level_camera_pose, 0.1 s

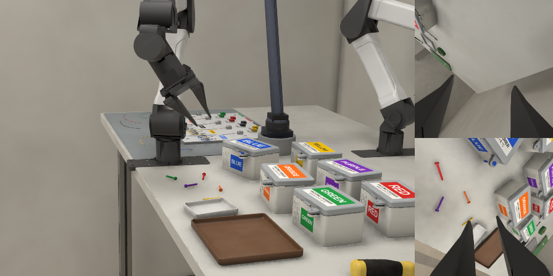R -7 285 1340, 55 81 -21, 83 -56 3, 32. L 592 294 1414, -9 63 -77, 79 51 33, 75. Camera 1283, 1 24 97, 100 -2 0
R498571585555581479583444503032 L648573603491563423579551533075

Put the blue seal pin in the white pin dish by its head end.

R501572586556581486581442491027
